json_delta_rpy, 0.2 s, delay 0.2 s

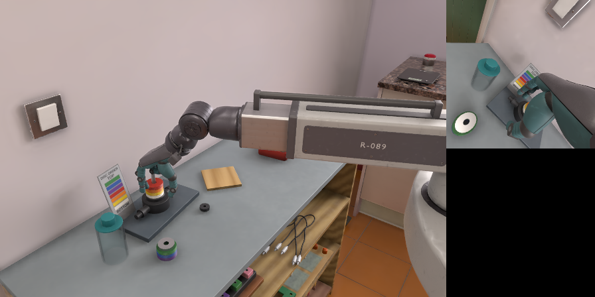R 719 47 1002, 1 0 -100, 100 -5 1, 60, tips 15 10 122, 24 85 123, 6 85 123, -9 32 78, -18 32 70. Base. Camera 328 713 1535, 27 -83 -48, -95 -31 -1

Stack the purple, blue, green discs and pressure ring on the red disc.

{"arm": {"position": {"x": -16.5, "y": 22.6, "z": -27.5}}}
